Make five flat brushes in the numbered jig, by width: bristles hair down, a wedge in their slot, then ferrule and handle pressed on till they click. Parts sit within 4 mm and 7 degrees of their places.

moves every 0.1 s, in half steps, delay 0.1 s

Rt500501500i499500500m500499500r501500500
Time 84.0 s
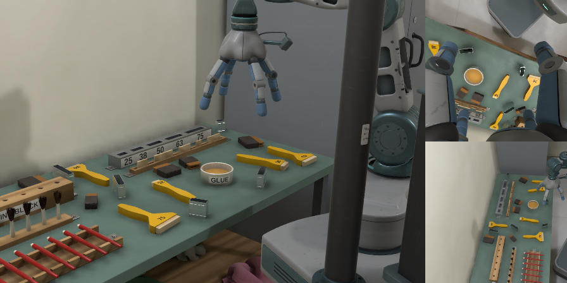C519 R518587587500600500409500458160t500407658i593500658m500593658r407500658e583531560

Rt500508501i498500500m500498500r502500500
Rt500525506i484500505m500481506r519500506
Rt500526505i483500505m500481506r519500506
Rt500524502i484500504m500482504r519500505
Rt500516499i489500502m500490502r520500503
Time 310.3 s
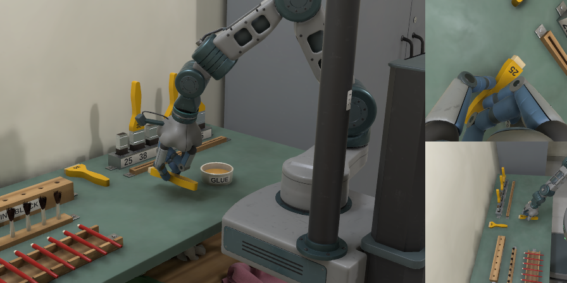C519 R476635598478595522562496578011t500487657i485500628m500517661r523500597e544529575

R479440532535430499500
R477452534540426497500
R476460535542426495500
R476466535547430493500
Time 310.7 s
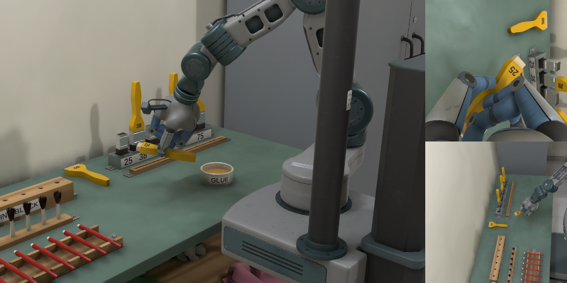C519 R471623605465588532516472595011t500487657i485500628m500517661r523500597e552525575

R476472535548432492500
R476476535551432489500
R476478538554436489500
R476480535555438488500
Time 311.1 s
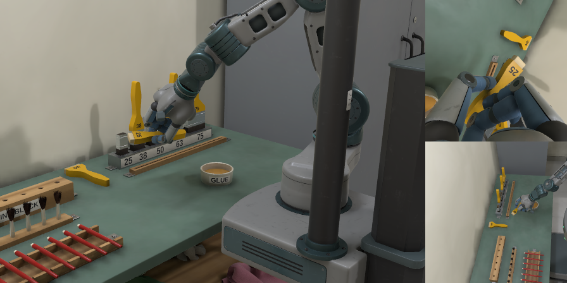C519 R466616613452578541468441574011t500487657i485500628m500517661r523500597e553523576

R476480535558440485500
R474484537562444483500
R473486538564446482500
R473488538565450481500
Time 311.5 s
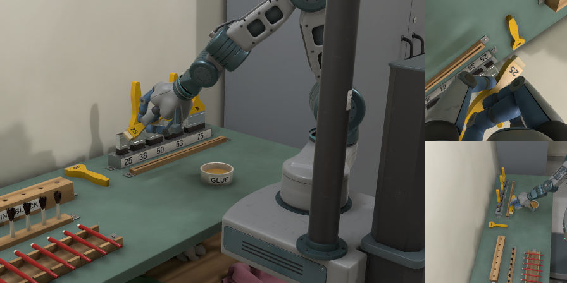C519 R460612621441564549438425523011t500487657i485500628m500517661r523500597e551524577

R474490539567454479500
R473492538568456478500
R472494539569458476500
R472494542572464476500e452522511
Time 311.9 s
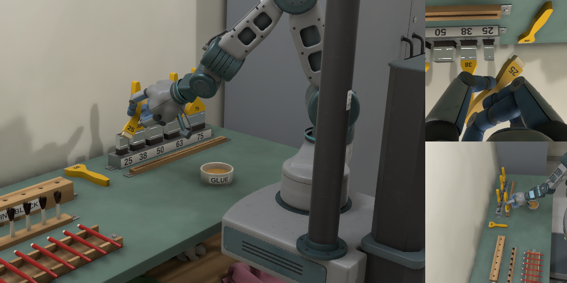C519 R454610629432548555429440464011t500487657i485500628m500517661r523500597e544525579

R469496542572468476500e448530512
R469500542568472475500
R469504542561478479500
R470508535544484485500
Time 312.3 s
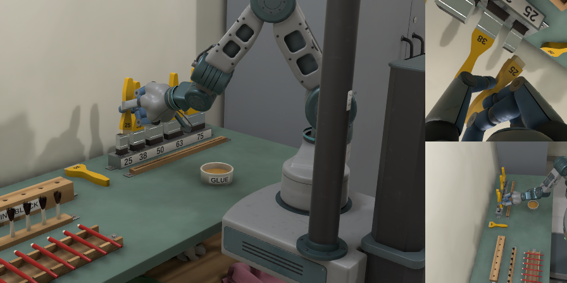C519 R447609639426532559434481427011t500487657i485500628m500517661r523500597e533530583

R476508527530492490500
R487506515
R496502504504500499500
hold
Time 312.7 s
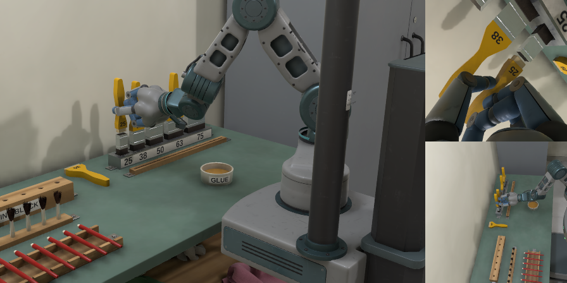C519 R442610643424525560438499422011t500487657i485500628m500517661r523500597e524535586

hold
hold
R501502501499496501500
R501502501499492501500
